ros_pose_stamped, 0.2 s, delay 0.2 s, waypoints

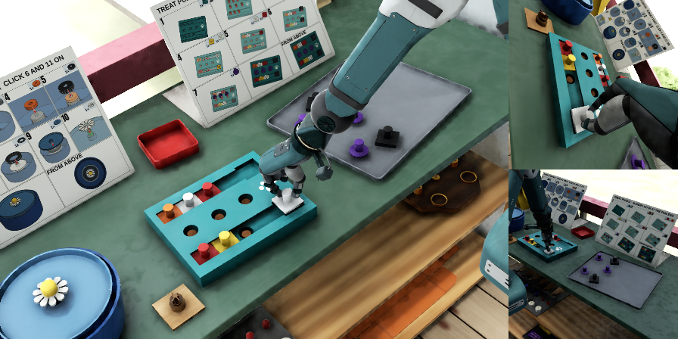R 514 277 889, 1 -14 -99, 76 64 -8, 7, tips 15 31 125, 15 62 126, 6 44 68. Camera -222 764 1785, 63 -36 -68, -57 -82 -9
pose: {position: {x: 0.5145, y: 0.2771, z: 0.8892}, orientation: {x: 0.420, y: 0.905, z: -0.061, w: 0.032}}
gripper: {position: 0.0073}
thumb: {thumb_x: 0.0149, thumb_y: 0.0305, thumb_z: 0.1248}
index: {index_x: 0.0152, index_y: 0.0617, index_z: 0.1262}
middle: {middle_x: 0.0060, middle_y: 0.0440, middle_z: 0.0681}

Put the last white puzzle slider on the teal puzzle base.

pose: {position: {x: 0.5148, y: 0.2773, z: 0.8827}, orientation: {x: 0.420, y: 0.905, z: -0.060, w: 0.032}}
gripper: {position: 0.0000}
thumb: {thumb_x: 0.0148, thumb_y: 0.0366, thumb_z: 0.1230}
index: {index_x: 0.0162, index_y: 0.0562, index_z: 0.1248}
middle: {middle_x: 0.0059, middle_y: 0.0439, middle_z: 0.0680}
